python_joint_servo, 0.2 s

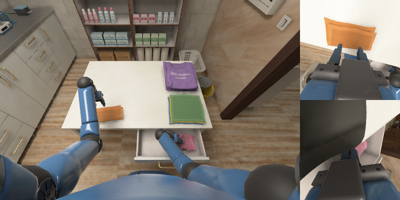R joints -26 6 56 -40 -86 37, 384 -229 715, 0 -71 -70, 0 -70 71, 9. L joints 15 24 85 1 -106 -7, 570 342 943, 6 0 -100, 13 -99 1, 49. Torso joints 747. Base. Head 0 55. Camera 102 0 1662, 57 0 -82, 0 -100 0
right.servo_j([-0.446, 0.105, 0.974, -0.699, -1.509, 0.650])
right.gripper.move(0.009)
left.servo_j([0.260, 0.419, 1.490, 0.015, -1.854, -0.123])
left.gripper.move(0.049)
torso.move(0.747)
base.move(0.000, 0.000, 0.000)
head.move(-0.002, 0.960)

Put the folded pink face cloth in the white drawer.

right.servo_j([-0.464, 0.133, 0.910, -0.692, -1.491, 0.686])
right.gripper.move(0.005)
